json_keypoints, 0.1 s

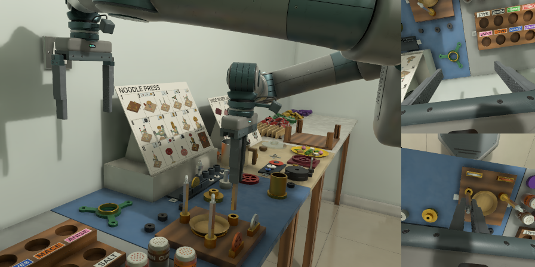R 430 32 151, 0 0 -100, 4 100 0, 13. L 753 227 312, 0 0 -100, 4 100 0, 128. Base. Camera 151 808 449, 44 -87 -22, -89 -46 5
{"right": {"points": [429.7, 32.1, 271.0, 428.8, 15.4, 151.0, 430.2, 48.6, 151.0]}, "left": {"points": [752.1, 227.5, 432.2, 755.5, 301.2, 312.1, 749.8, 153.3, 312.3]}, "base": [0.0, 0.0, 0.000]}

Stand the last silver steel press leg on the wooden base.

{"right": {"points": [427.0, 35.1, 271.0, 426.2, 25.3, 151.0, 427.1, 45.6, 151.1]}, "left": {"points": [752.2, 226.9, 432.3, 755.6, 300.8, 312.3, 749.8, 152.9, 312.3]}, "base": [-0.1, 0.0, 0.000]}
